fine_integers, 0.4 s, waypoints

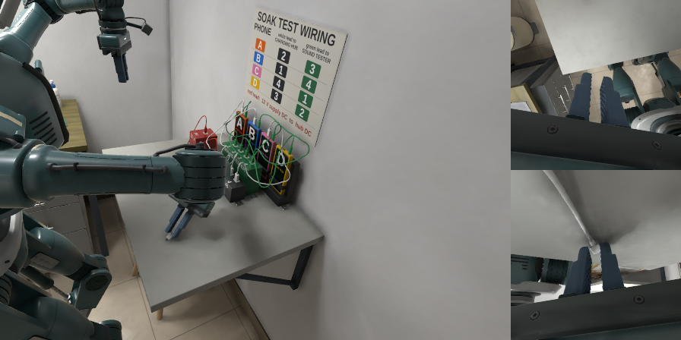R 353 -145 21, -62 -22 -76, 51 -85 -17, 13. L 329 232 312, 6 -3 -100, -43 -90 0, 13. Base. Camera 192 -689 606, 49 68 -55, 85 -51 14
35300,-14473,2093,27892,8651,-10859,1303,32896,23237,31187,30465,-6943,1089,1272,0,0,0

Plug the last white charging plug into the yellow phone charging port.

35185,-14207,1464,26932,7445,-9720,1300,32889,23257,31184,30462,-6944,1092,1272,-12,-9,0
